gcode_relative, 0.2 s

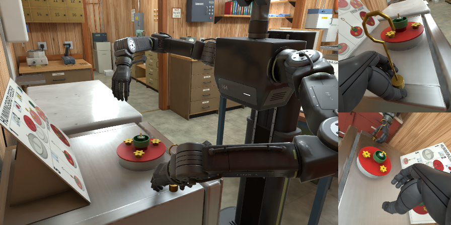R 468 -236 171, 0 0 -100, 49 87 0, 41, tips 13 12 104, 18 66 106, 3 66 106, -10 67 103, -23 68 92. L 474 150 20, -39 -23 -89, -50 87 0, 39, tips 13 -13 105, 18 -64 105, 3 -64 105, -10 -67 102, -23 -66 92. Base. Camera 756 640 443, -45 -82 -35, -88 48 1

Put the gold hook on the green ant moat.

T2 G91 G1 X0.0 Y0.0 Z0.0 A0.0 B0.0 C0.0 S31.2
T2 M100 (thumb) 0.0 -6.3 -1.0
T2 M100 (index) 0.0 2.7 0.0
T2 M100 (middle) 0.0 1.9 0.0
